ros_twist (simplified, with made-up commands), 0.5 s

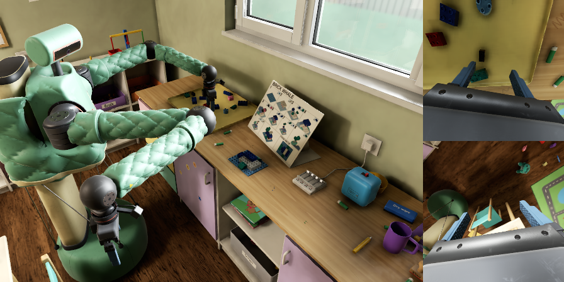R 259 -764 959, 0 0 -100, 0 -100 0, 110. L 770 196 816, 0 0 -100, 6 -100 0, 75. Camera 420 -1374 1712, 18 79 -58, 97 -24 -3

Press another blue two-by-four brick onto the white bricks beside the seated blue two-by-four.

right_twist: {linear: {x: 0.000, y: 0.001, z: 0.001}, angular: {x: 0.00, y: 0.00, z: 0.00}}
right_gripper: {position: 0.110}
left_twist: {linear: {x: -0.049, y: 0.234, z: -0.010}, angular: {x: 0.00, y: 0.01, z: -0.16}}
left_gripper: {position: 0.075}
